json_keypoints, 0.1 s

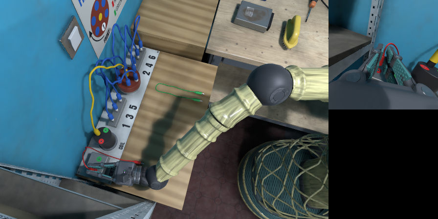R 1078 165 106, 100 3 0, 3 -100 -1, 11. Camera 827 220 953, 4 -36 -93, -99 -15 2
{"arm": {"points": [958.4, 161.3, 106.1, 1077.8, 180.7, 105.7, 1078.9, 150.0, 105.5]}}

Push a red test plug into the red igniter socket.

{"arm": {"points": [958.3, 161.4, 106.1, 1077.9, 175.4, 105.7, 1078.6, 155.4, 105.5]}}
